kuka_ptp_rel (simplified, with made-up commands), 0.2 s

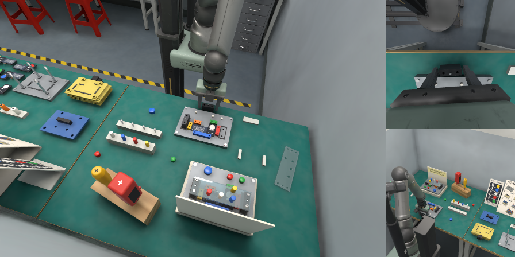R joints 55 26 -20 137 27 20 -13, 137 -327 846, 0 0 -100, 100 8 0, 62. Torso joints 521. Base. Camera 184 -849 1440, -11 55 -83, 97 26 4

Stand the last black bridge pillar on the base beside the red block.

PTP_REL {A1 -0.06, A2 0.00, A3 -0.08, A4 0.01, A5 0.12, A6 -0.02, A7 0.29}
GRIP(22.2)
